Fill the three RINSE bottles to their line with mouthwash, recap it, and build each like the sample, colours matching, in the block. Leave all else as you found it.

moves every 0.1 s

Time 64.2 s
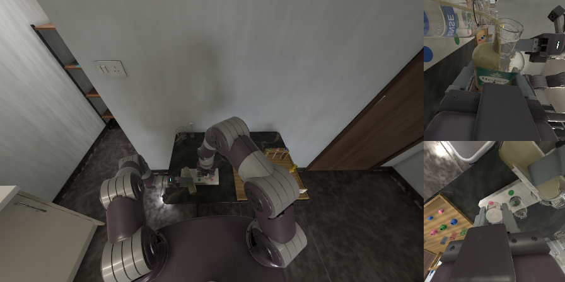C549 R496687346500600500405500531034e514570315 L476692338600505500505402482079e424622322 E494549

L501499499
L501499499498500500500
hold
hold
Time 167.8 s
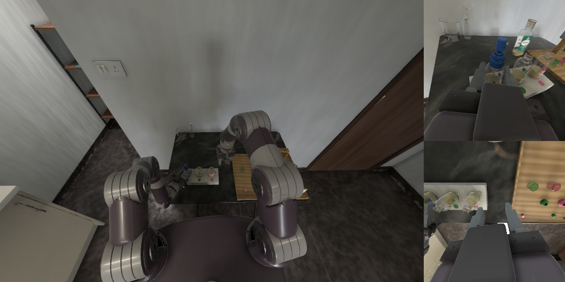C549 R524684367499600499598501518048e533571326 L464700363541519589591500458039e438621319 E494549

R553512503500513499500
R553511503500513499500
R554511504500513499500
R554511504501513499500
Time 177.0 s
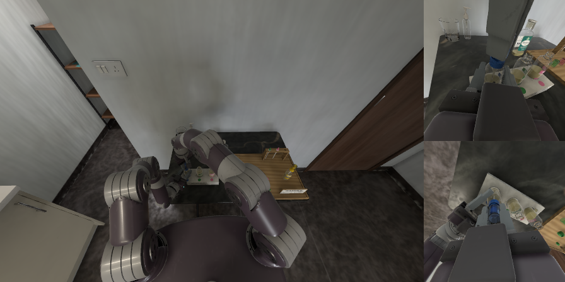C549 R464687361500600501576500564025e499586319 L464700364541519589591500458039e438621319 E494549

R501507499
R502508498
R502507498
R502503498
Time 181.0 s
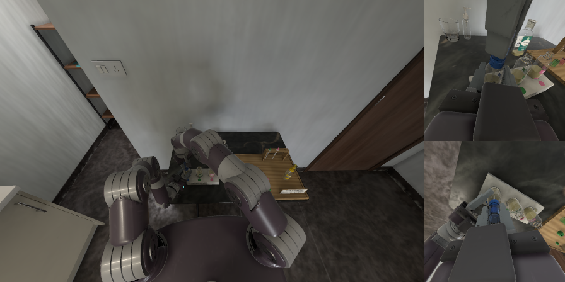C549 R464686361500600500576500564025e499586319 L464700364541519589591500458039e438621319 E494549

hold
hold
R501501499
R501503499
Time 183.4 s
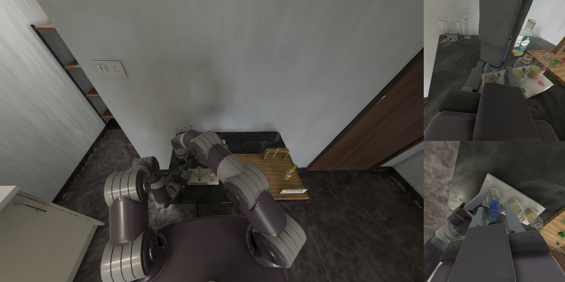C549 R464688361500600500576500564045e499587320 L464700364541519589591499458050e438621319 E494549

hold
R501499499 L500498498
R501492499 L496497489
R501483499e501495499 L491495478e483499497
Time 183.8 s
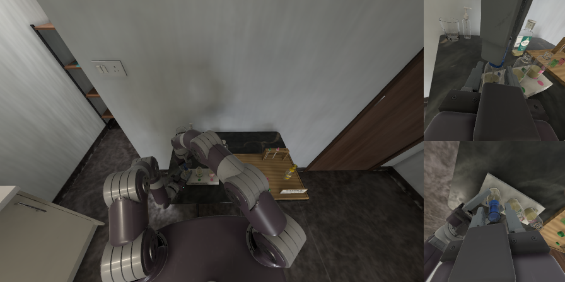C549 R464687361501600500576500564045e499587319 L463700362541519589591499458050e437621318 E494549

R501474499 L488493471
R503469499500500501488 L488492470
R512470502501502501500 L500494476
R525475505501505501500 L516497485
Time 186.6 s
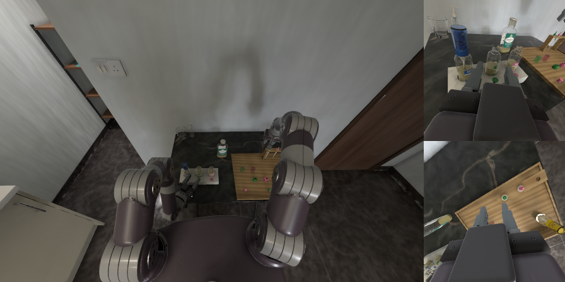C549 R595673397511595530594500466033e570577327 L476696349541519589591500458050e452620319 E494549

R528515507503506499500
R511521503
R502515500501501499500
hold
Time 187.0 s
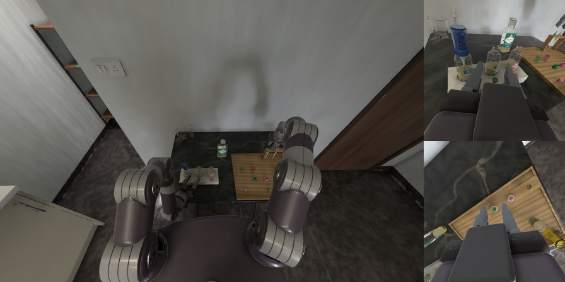C549 R603680398513594531592500461033e574584329 L476696349541519589591500458050e452620319 E494549

hold
hold
hold
hold
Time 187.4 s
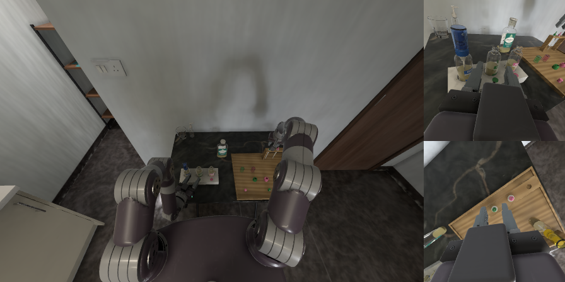C549 R603680399513594532592500461033e574584329 L476696349541519589591500458050e452620319 E494549

hold
R498499499 L499500499
R497498499 L498500499
hold
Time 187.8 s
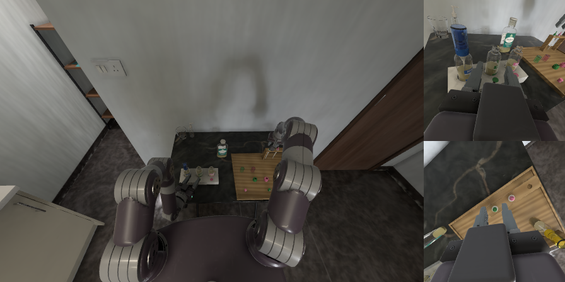C549 R603680399513594532592500461033e573584329 L476696349541519589591500458050e452620319 E494549

hold
hold
R499510500
R497521500
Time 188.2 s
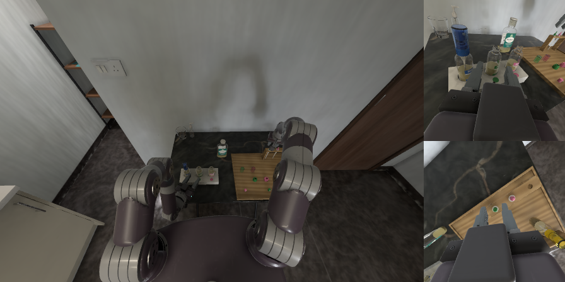C549 R603682399513594532592500461033e573585330 L476696349541519589591500458050e452620319 E494549

R497524499
R499520499
R500511499
L499499499
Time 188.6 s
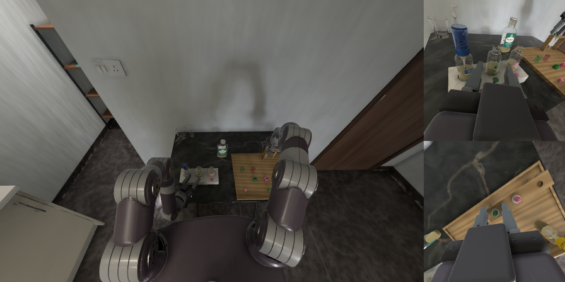C549 R602691399513594531592500461033e574592332 L476696349541519589591500458050e452620319 E494549

hold
R499498499500499499466
hold
R499499499500500500500
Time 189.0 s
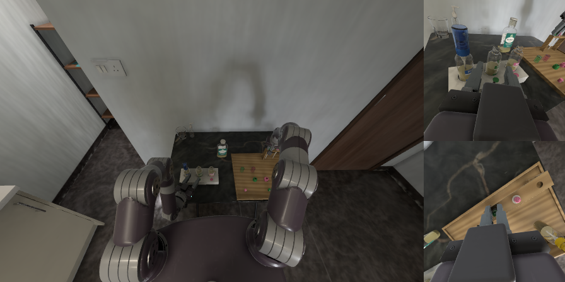C549 R602691399514594531592499462011e574591332 L476696349541519589591500458050e452620319 E494549

hold
hold
hold
R499494499
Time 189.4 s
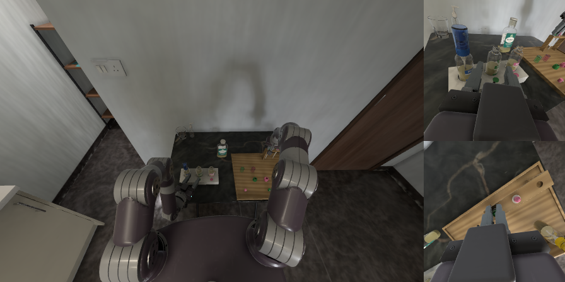C549 R602691399513594531592500461010e574591332 L476696349541519589591500458050e452620319 E494549

R499489499
R499483499
R499479499
R499477499
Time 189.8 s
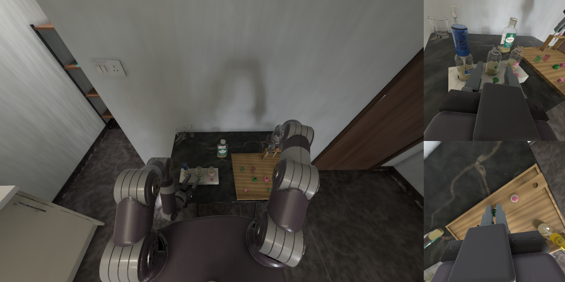C549 R602686399513594532592500461010e573587330 L476696349541519589591500458050e452620319 E494549

R500475499
R500469499
R499463499
R499460499
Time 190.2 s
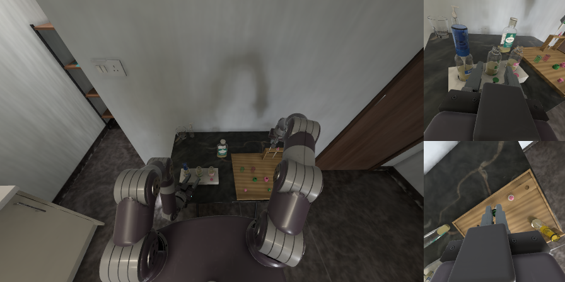C549 R602672399514594532592500461010e572578327 L476696349541519589591500458050e452620319 E494549

R497461498
R489466496500498500500
R477473493500495500500
R464484489499491499500
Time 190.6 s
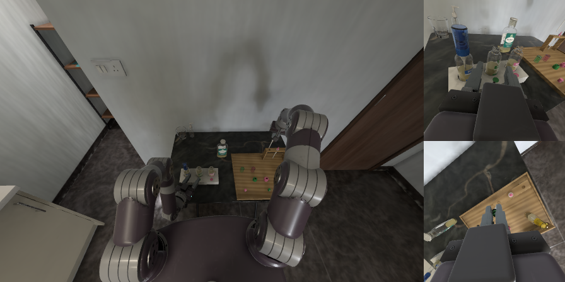C549 R597658397513594532593500464010e568568323 L476696349541519589591500458050e452620319 E494549

R454494486499489499500
R449500484499489500500
R448501484499488500500
R448501484499488500500
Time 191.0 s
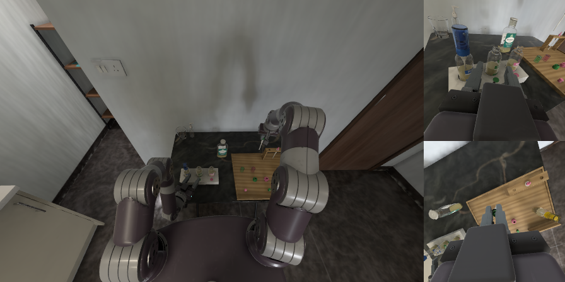C549 R580657392509594533597498478010e559561318 L476696349541519589591500458050e452620319 E494549

R449501484500488500500
R449500484500488500500
R448500484499488500500
R448501483499488501500
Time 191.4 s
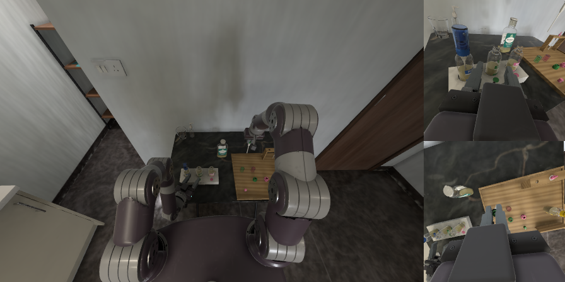C549 R555657385504594534600497497010e549556314 L476696349541519589591500458050e452620319 E494549

R448501484500488501500
R448501484500488501500
R449501484499488501500
R449501483499488501500
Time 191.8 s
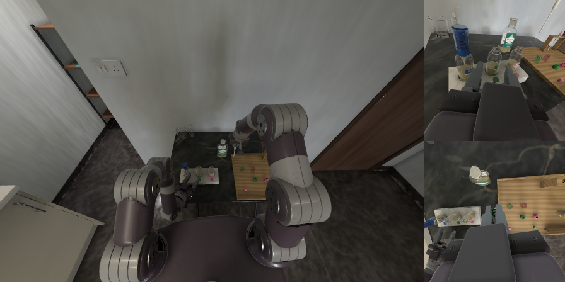C549 R536657380498594534599497513010e541554310 L476696349541519589591499458050e452620319 E494549

R448501483500488502500
R448500483500487502500
R448501483499487501500
R448501483499488501500
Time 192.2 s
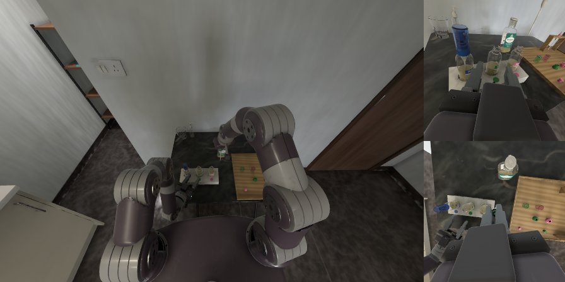C549 R512658372491594533595498532010e532554307 L476696349541519589591499458050e452620319 E494549

R448501483500488502500
R448501483500488502500
R450500483499488501500
R457500485499490501500
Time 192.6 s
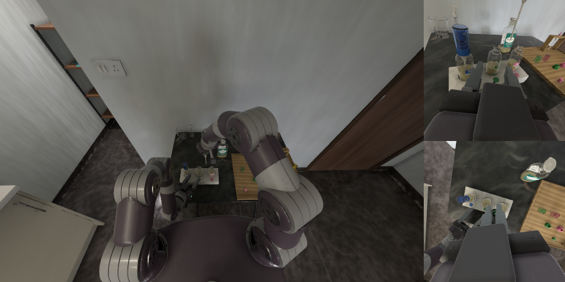C549 R491658366485594530588499548010e523555305 L476696349541519589591499458050e452620319 E494549

R467501488500492501500
R481500494
R494499497500498501500
hold
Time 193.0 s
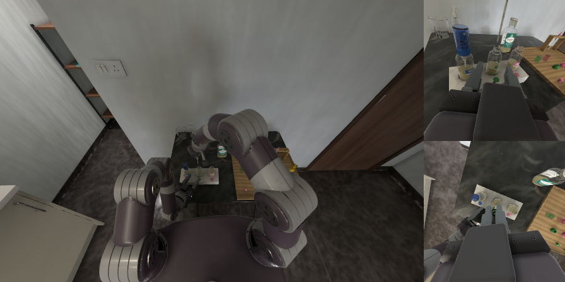C549 R482658363482594529584500554010e519556305 L476696349541519589591499458050e452620319 E494549

hold
hold
hold
hold
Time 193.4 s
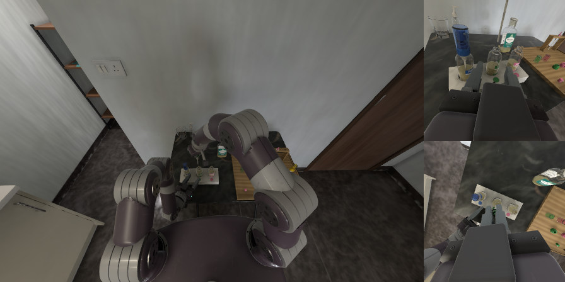C549 R482658363482594529584500554010e519556305 L476696349541519589591499458050e452620319 E494549

hold
R501500499
hold
hold
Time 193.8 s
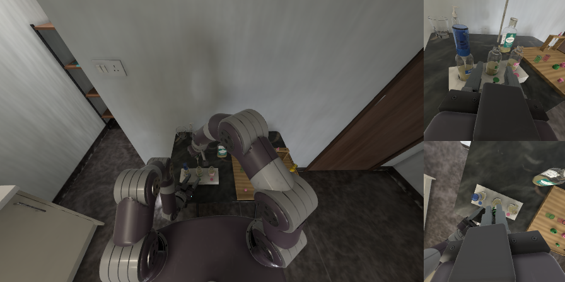C549 R482659363482594529584500554010e519556305 L476696349541519589591499458050e452620319 E494549

R501499499
hold
hold
R501503499499500500500
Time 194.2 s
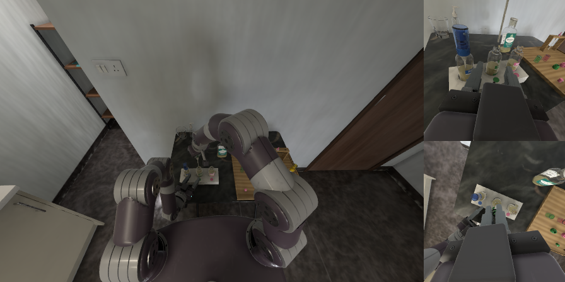C549 R482659363482594528584500554010e519556305 L476696349541519589591499458050e452620319 E494549

R502509499498500500500
R502520499
R501529499
R501535499
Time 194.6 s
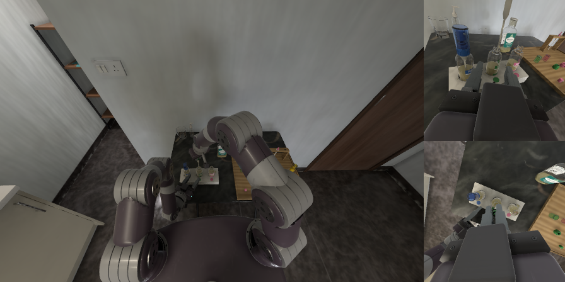C549 R482667363482595526584501554010e517561309 L476696349541519589591499458050e452620319 E494549

R501537499
R501533499
R500526499
R500522498
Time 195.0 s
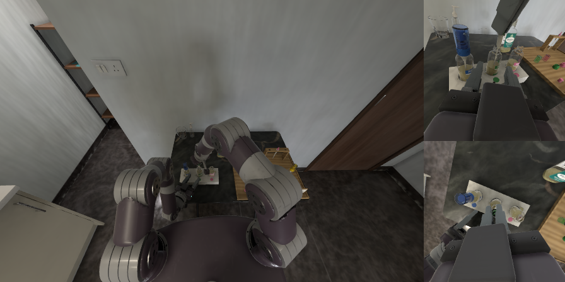C549 R482681363482595526584501554010e514570314 L476696349541519589591499458050e452620319 E494549

R501520498
R501512499
hold
hold
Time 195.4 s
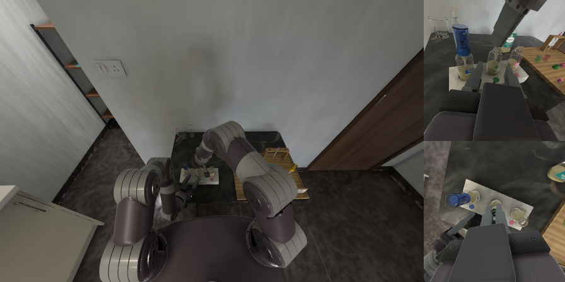C549 R482687363481595527584501555010e513574316 L476696349541519589591499458050e452620319 E494549

hold
hold
hold
hold
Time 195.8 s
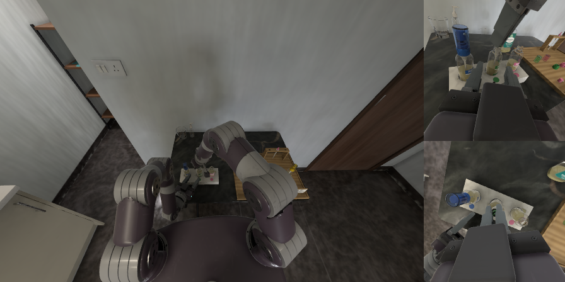C549 R483687363481595527584501555010e513574316 L476696349541519589591499458050e452620319 E494549

R500500499
R499501499
hold
R500500499
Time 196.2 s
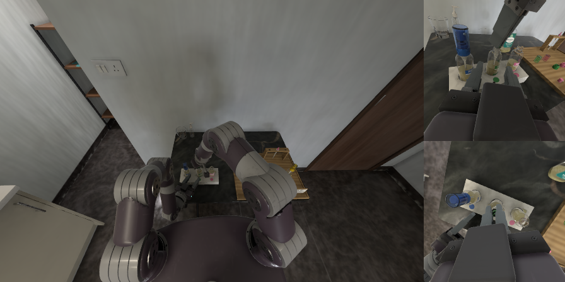C549 R482688363481595527584501554010e513574316 L476696349541519589591499458050e452620319 E494549

hold
R500500499500500500524
hold
hold
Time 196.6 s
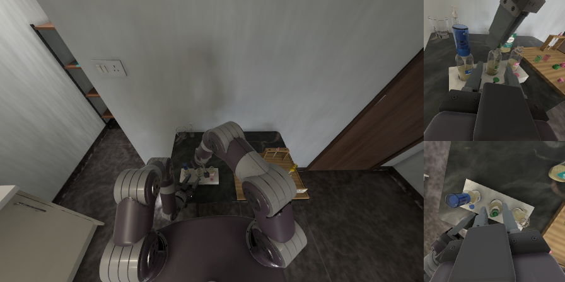C549 R482688363481595527584501555034e512575316 L476696349541519589591499458050e452620319 E494549

hold
R501496499
R501483499
R502471499500501500514
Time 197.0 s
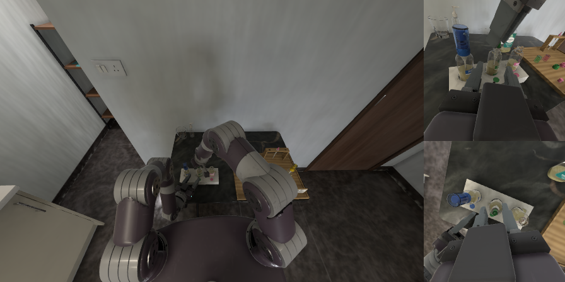C549 R482685363481595527584501555034e513572315 L476696349541519589591499458050e452620319 E494549

R511471499499503499500
R524480498498506499500
R538495497497510498500
R548507496496513498500
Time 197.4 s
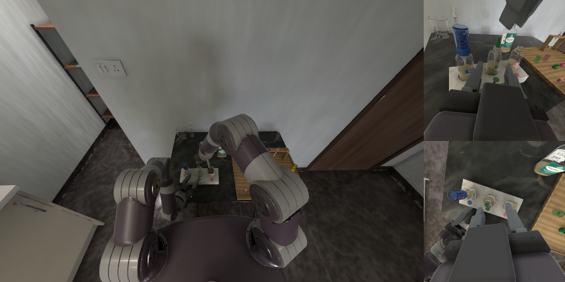C549 R492677362485595526588501547048e519565313 L476696349541519589591499458050e452620319 E494549

R552513495495514498500
R553514495495514497500
R554515495495515497500
R554515495495515498500
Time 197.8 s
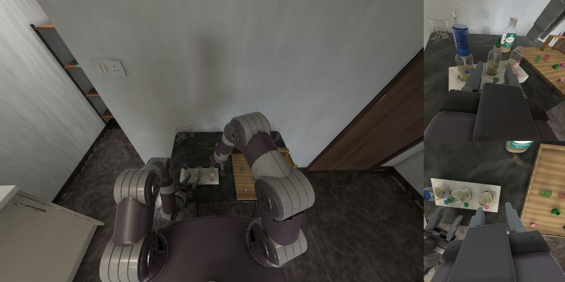C549 R514683360493598521596501527048e528566317 L476696349541519589591499458050e452620319 E494549

R554514495495514498500
R554514494495514498500
R553514494494515498500
R553514494494515499500
